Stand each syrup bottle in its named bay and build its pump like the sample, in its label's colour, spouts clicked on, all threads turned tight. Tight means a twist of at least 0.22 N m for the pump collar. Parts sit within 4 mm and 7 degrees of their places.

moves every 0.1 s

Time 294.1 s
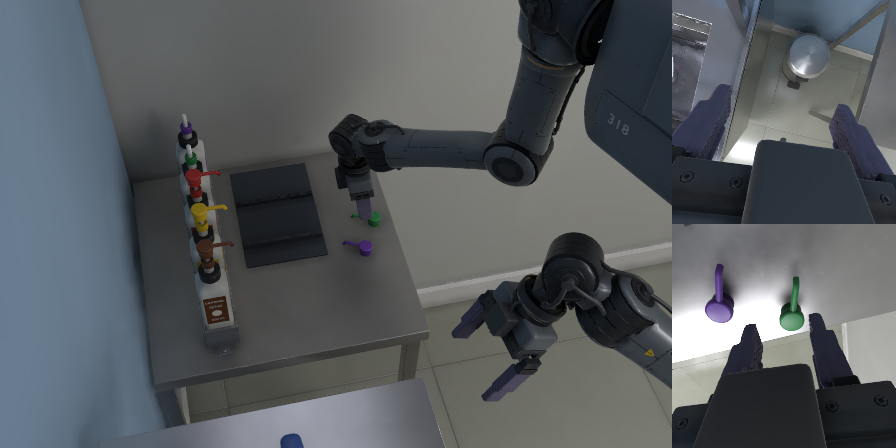C552 R516852545515599501489500599045e575759499 L547763399453587484469500595094e643754365

R516514508
R506507503
R501502500
hold
hold
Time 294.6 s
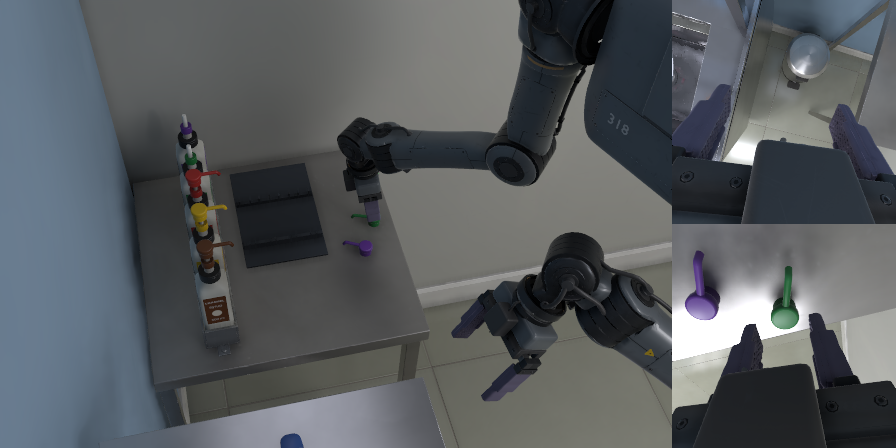C552 R519855547515599501489500599045e576759499 L547763399453587484469500595094e643754365

R502510500
R503521500
R503524500
R503521501
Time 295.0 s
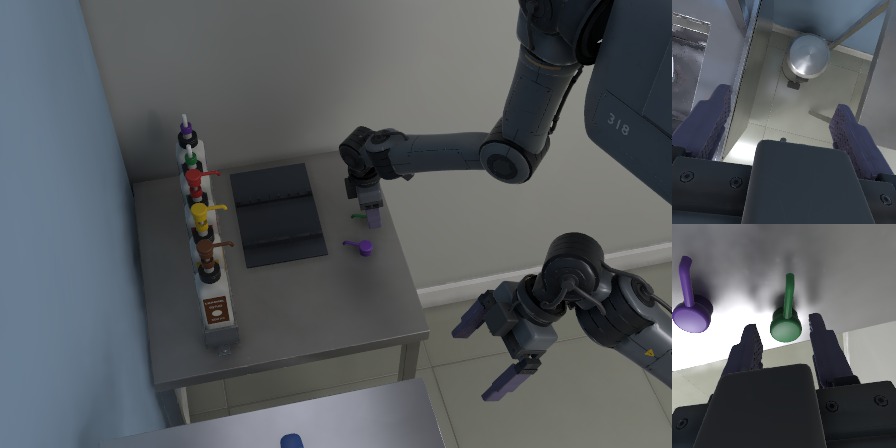C552 R520862547515599501489500599045e573759501 L547763399453587484469500595094e643754365

R502513500
hold
hold
R500500500500500500460
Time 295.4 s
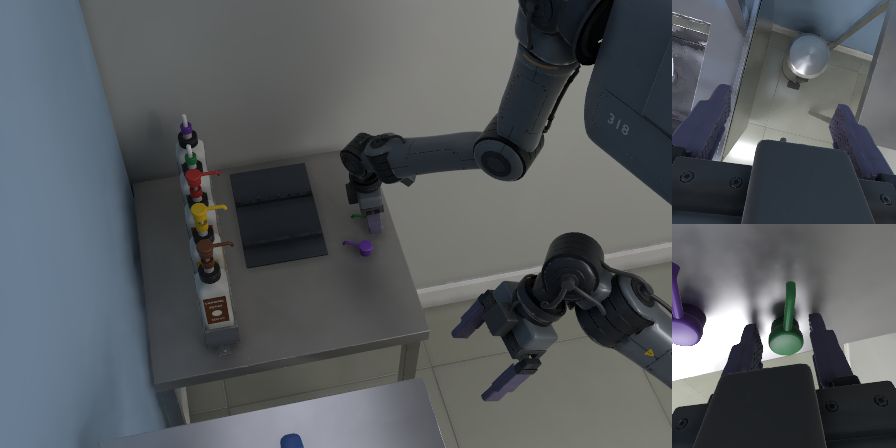C552 R521865547515599502489500599045e572759502 L547763399453587484469500595094e643754365

R500500500500500500460
R500500500500500500460
hold
R500500500500500500460
hold
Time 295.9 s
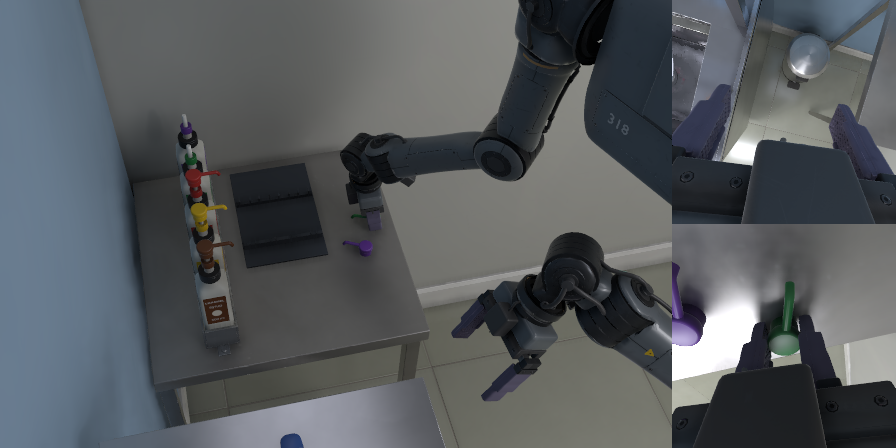C552 R521865547515599502489500599028e572759502 L547763399453587484469500595094e643754365

hold
hold
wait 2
R500495500500501500500
R497488500500502500500
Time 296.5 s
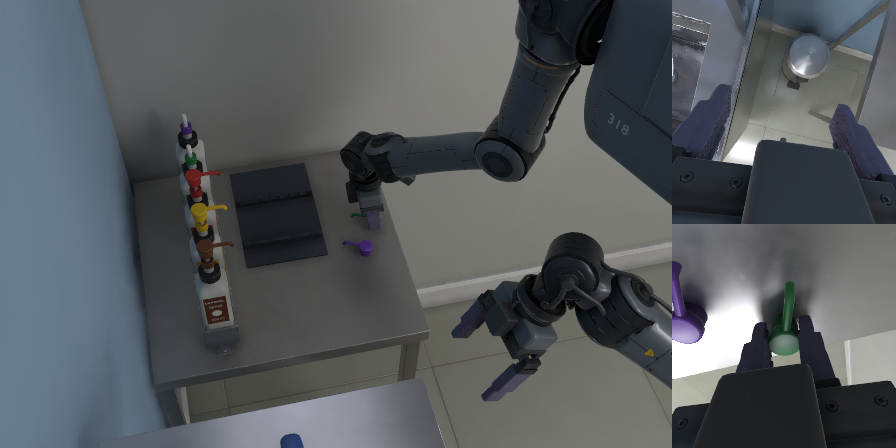C552 R520864547515599501490500599027e572759501 L547763399453587484469500595094e643754365

R490476499501507500500
R481466498502514501500
R470459496504527501500
R462456496505539502500
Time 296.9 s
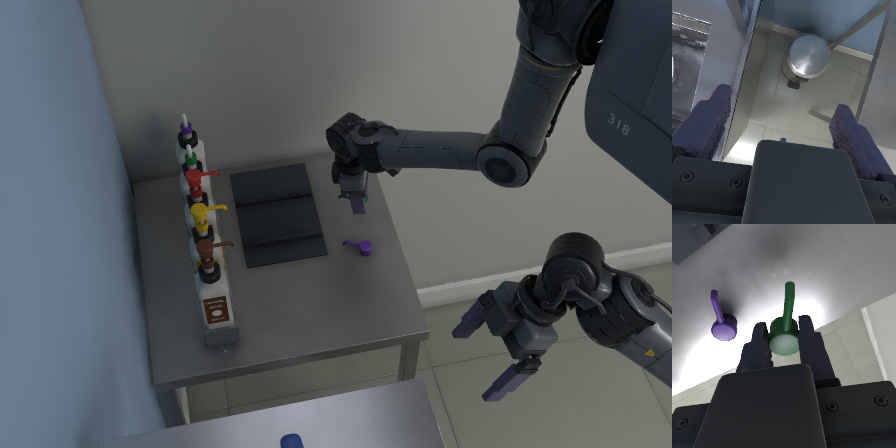C552 R510848546514599502521496598027e572759499 L547763399453587484469500595094e643754365

R455457496505545503500
R454460495503547504500
R453462495502547505500
R452463495502546505500
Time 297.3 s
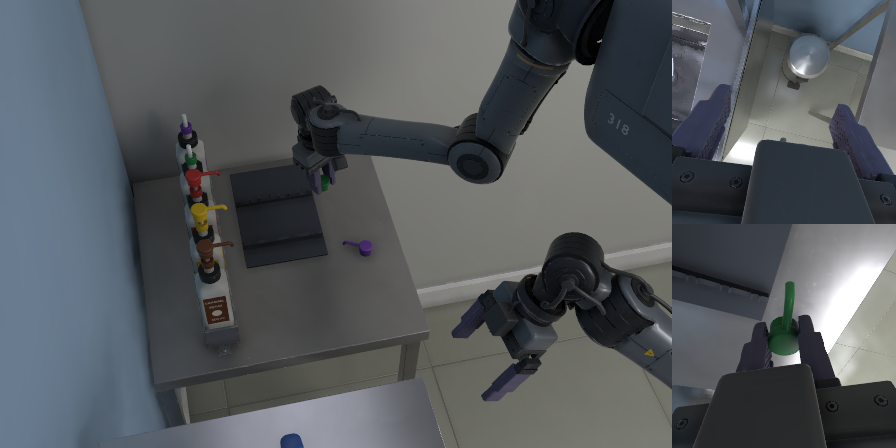C552 R490831544507600499580495560027e560758499 L547763399453587484469500595094e643754365

R452465495501547504500
R451466496500547504500e454485505
R450465496499547504500e451480503
R450465495498546504500
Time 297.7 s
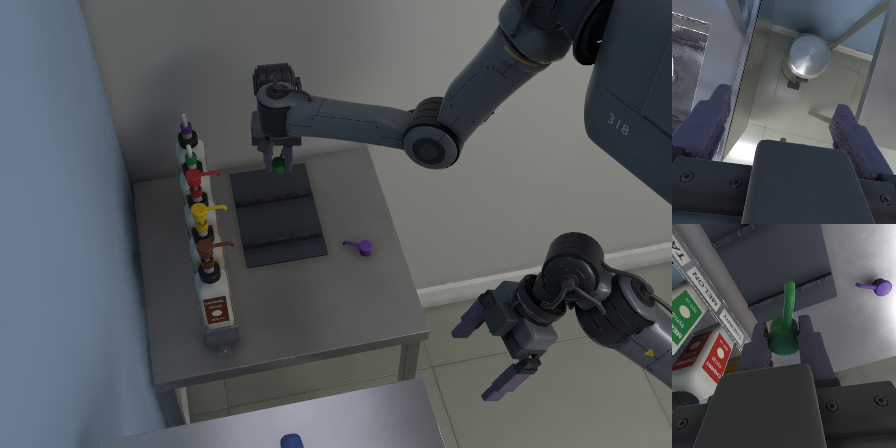C552 R468815542498600496600501491027e541751501 L547763399453587484469500595094e643754365

R451466495497546503500
R450467495496547503500e453469498
R448467496496546503500e454464495
R449470496495544502500e454457494
